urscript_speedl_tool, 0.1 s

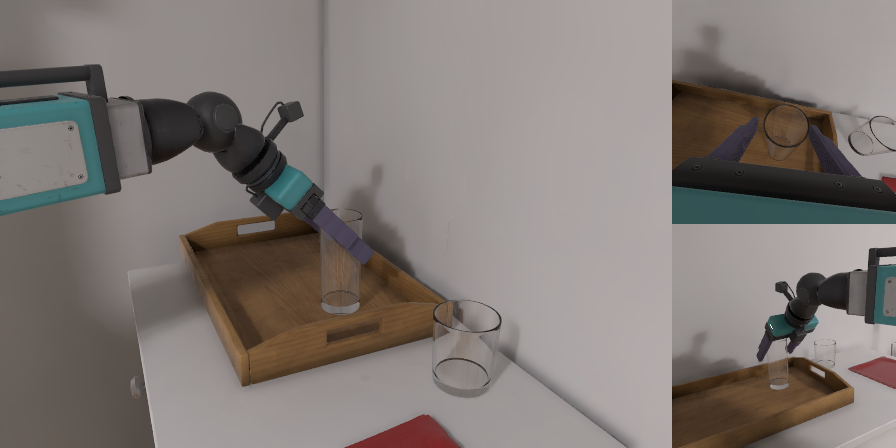R 14 280 731, 62 71 33, 48 0 -88, 94. Camera 395, 0 33 95, 100 0 0

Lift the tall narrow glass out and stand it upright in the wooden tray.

speedl(in_tool([0.007, 0.001, -0.009, 0.00, 0.00, 0.00]), a=5)
rq_move(1)
